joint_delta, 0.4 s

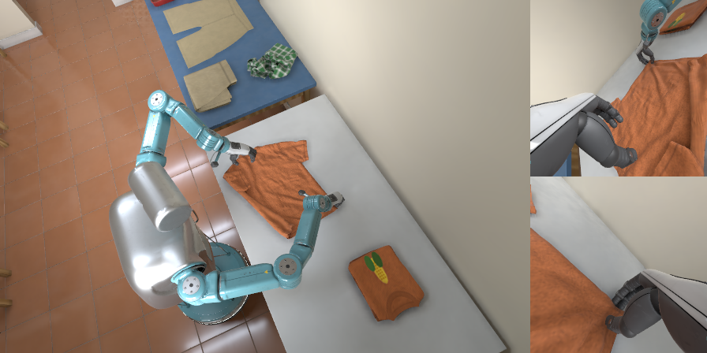R joints 99 24 -99 69 -120 54 -125, 706 -142 815, 0 0 -100, 100 5 0, 21, tips 15 30 123, 21 66 125, 4 67 125. L joints 127 58 -100 136 72 -72 68, 463 175 962, 0 1 -100, -97 26 0, 51, tips 15 -14 124, 21 -80 126, 4 -80 125. Torso joints 192. Base. Camera 347 -535 2118, 12 46 -88, 87 -47 -12

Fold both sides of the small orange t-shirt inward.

R499508497519491503514492t500503501i500493500m500494500 L500500500499500500500501t500500500i500500500m500500500 B500500500
